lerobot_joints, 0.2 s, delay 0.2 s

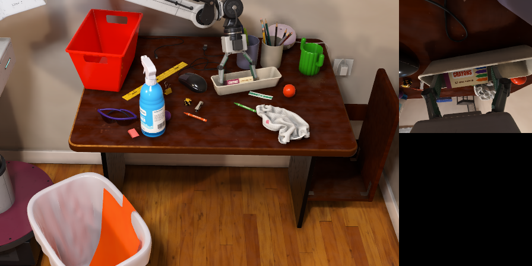R joints -13 77 114 -28 89 -91, 951 97 39, 13 -46 -88, 97 26 0, 109. Torso joints 301. Base. Camera 775 -1481 1130, 2 76 -65, 100 -1 2
{"j1.pos": -13.4, "j2.pos": 77.3, "j3.pos": 113.9, "j4.pos": -28.4, "j5.pos": 89.0, "j6.pos": -91.4, "grip.pos": 86, "t1.pos": 301.5, "forward.pos": 0.0, "left.pos": 0.0, "turn_left.pos": 0.0}

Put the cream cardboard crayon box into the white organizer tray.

{"j1.pos": -13.8, "j2.pos": 73.8, "j3.pos": 112.7, "j4.pos": -28.4, "j5.pos": 89.1, "j6.pos": -91.0, "grip.pos": 100, "t1.pos": 301.5, "forward.pos": 0.0, "left.pos": -0.1, "turn_left.pos": 0.0}
